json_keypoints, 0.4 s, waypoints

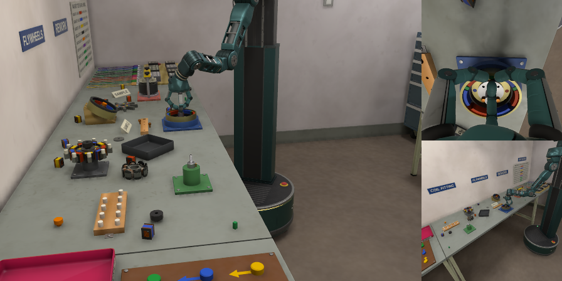R 509 -176 832, -9 -5 -100, -4 100 -5, 12, tips 0 -15 135, 13 7 135, -11 7 136. Base. Camera 2080 605 1321, -87 -35 -34, -37 93 -2
{"arm": {"points": [519.5, -169.9, 951.8, 509.8, -191.6, 833.1, 508.5, -159.9, 831.7], "thumb": [0.0, -14.8, 135.4], "index": [12.7, 7.3, 135.4], "middle": [-11.3, 6.6, 135.8]}, "base": [0.0, 0.0, 0.000]}

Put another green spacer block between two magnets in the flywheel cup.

{"arm": {"points": [519.8, -170.1, 952.3, 510.4, -197.9, 833.9, 508.7, -154.0, 831.9], "thumb": [0.0, -19.9, 136.4], "index": [17.5, 9.8, 136.4], "middle": [-17.6, 10.9, 137.1]}, "base": [-0.2, 0.0, 0.000]}
